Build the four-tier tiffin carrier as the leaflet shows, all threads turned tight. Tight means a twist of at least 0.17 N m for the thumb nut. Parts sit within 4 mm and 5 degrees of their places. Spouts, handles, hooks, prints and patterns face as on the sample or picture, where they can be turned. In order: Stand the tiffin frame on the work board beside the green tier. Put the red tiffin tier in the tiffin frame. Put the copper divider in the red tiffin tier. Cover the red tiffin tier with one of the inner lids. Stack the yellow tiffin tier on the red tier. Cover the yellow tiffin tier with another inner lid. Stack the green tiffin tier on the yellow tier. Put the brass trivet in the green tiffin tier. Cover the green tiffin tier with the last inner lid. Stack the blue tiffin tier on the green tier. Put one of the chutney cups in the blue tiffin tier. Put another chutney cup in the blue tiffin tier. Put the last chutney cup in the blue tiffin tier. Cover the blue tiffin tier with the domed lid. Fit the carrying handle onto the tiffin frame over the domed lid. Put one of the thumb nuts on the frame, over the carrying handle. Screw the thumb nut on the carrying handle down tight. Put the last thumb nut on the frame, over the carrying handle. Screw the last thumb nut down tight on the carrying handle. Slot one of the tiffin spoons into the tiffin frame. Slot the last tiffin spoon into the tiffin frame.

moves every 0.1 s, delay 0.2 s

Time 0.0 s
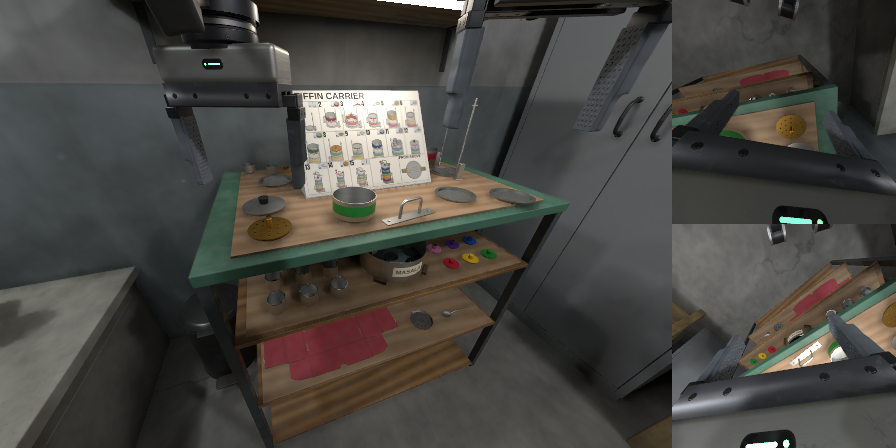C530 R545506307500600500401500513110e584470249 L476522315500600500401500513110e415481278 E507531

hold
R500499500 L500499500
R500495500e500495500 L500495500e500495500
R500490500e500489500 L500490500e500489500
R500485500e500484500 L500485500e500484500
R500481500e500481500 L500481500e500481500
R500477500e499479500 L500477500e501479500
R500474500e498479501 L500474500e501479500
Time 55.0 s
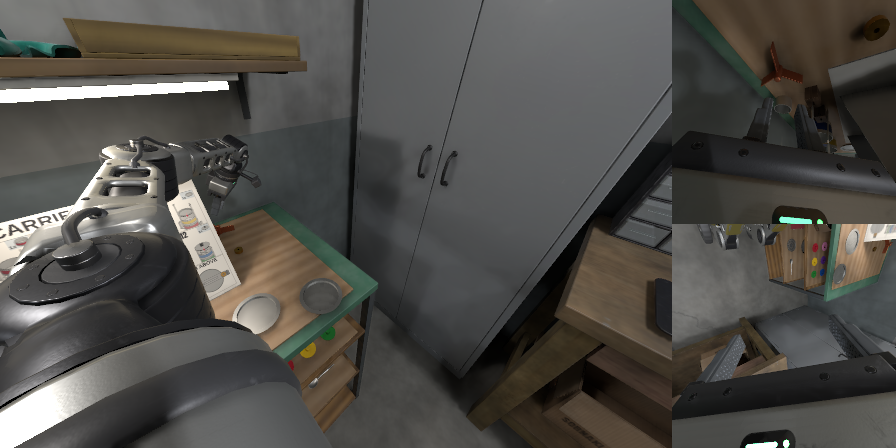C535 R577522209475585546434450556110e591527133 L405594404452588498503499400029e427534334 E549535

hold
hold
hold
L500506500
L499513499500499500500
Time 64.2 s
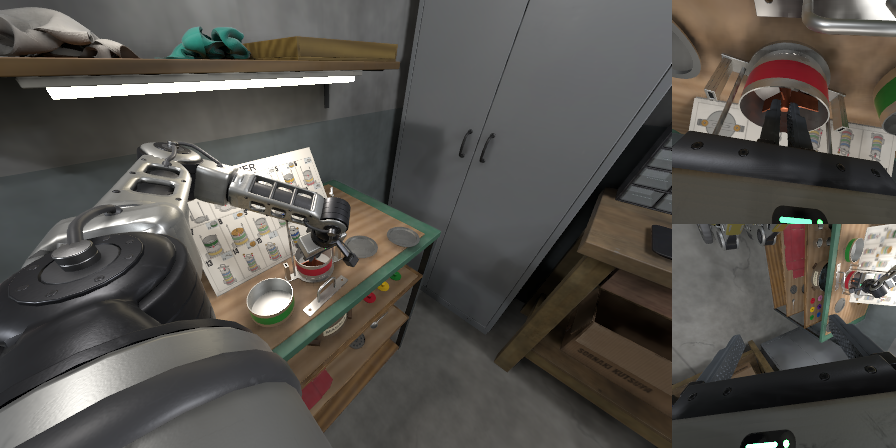C535 R577522210475585546434450556110e591526133 L486608365472588539420501441010e434535338 E549535

hold
L500495500
L501488500500501500500
L503481497499500500500
L509478493498497499500
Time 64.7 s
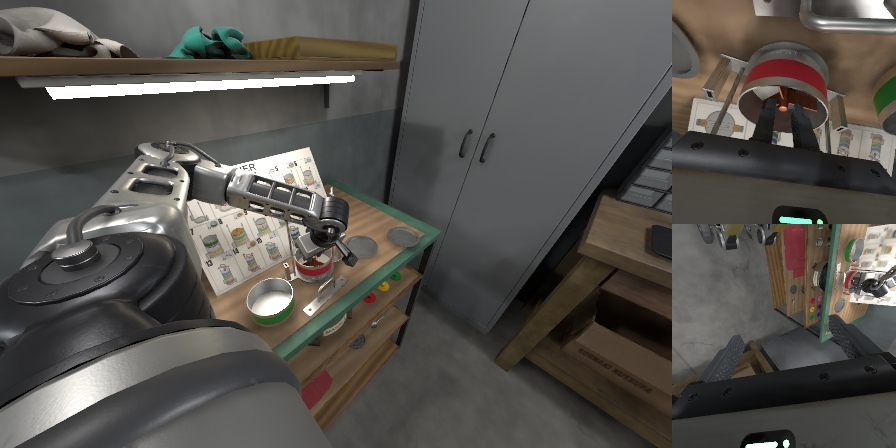C535 R577522209475585546434450556110e591526133 L486607364473588539419501441021e433534338 E549535

L520479489497494498504
Re500500500 L533482484496490496500e529492513
L541487485494486495500
L544491492494484494500
L544495499494484493500
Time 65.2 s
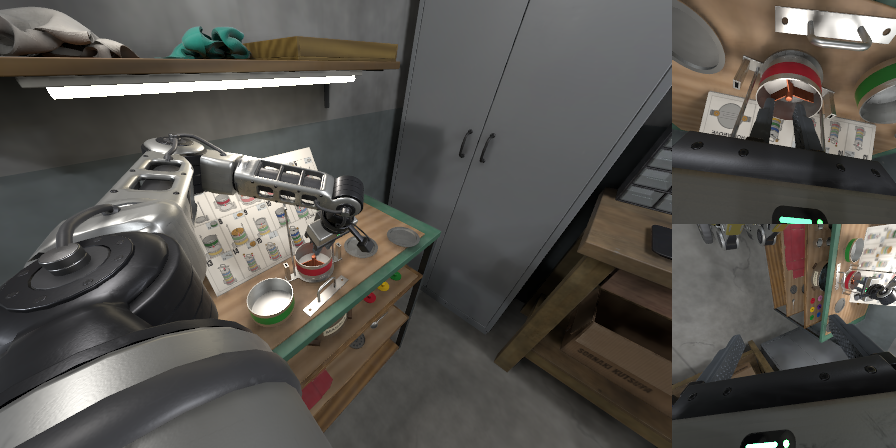C535 R577522209475585546434450556110e591526133 L495597359473591533425502434025e439532340 E549535

L542498504494485492500
L541500507495485492500
L541501509495485492500
L541501510496485492500
L541502512497484492500
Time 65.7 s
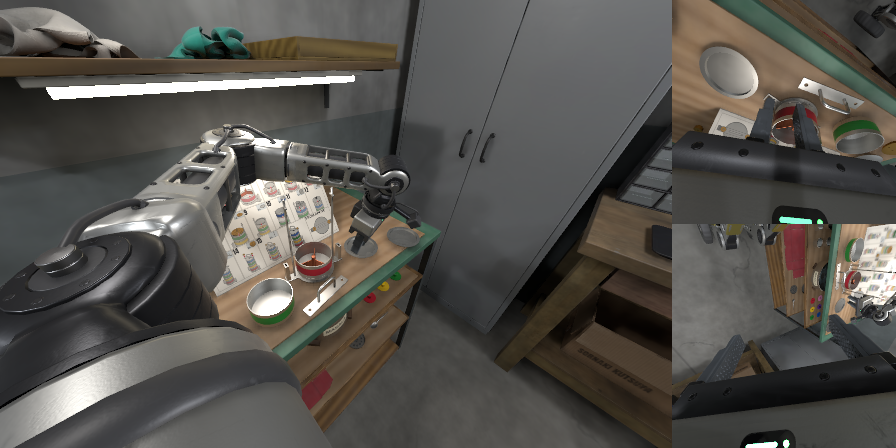C535 R577522210475585546434450556110e591526133 L518594359478597514448501414025e459531345 E549535

L541504516497484491500e531502499
L538507522497485491500
L533509527498486491500
L527511530499488492500
L520511527500491494500
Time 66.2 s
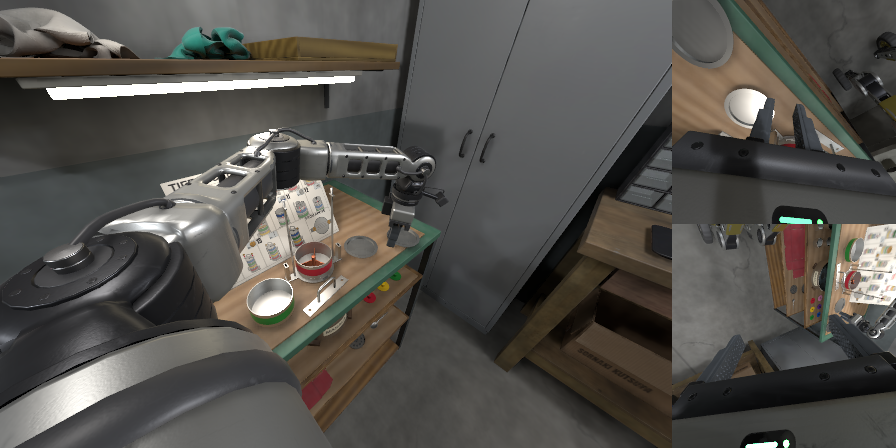C535 R577522209475585546434450556110e591526133 L541596367491600502477500403025e477533345 E549535

L511508519501495497500
L505505511501497498500
hold
hold
hold
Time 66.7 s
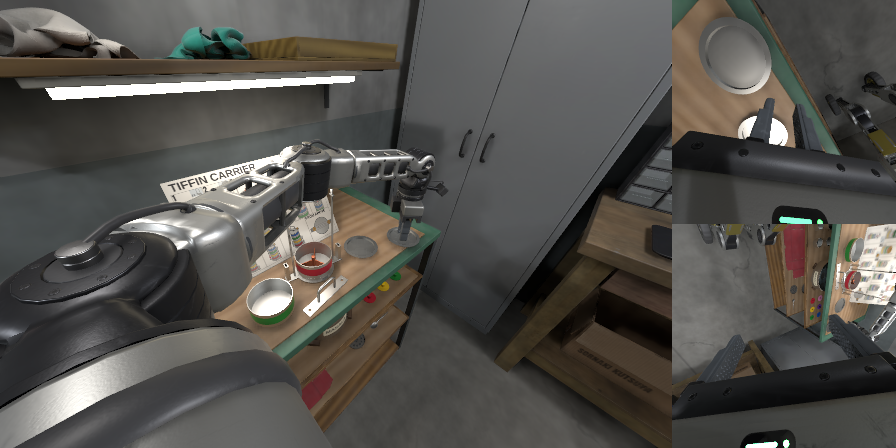C535 R577522210475585546434450556110e591526133 L551601378501600500492500400025e489537342 E549535

B505500500
B515500500
B525500500
B526500500
B516500500
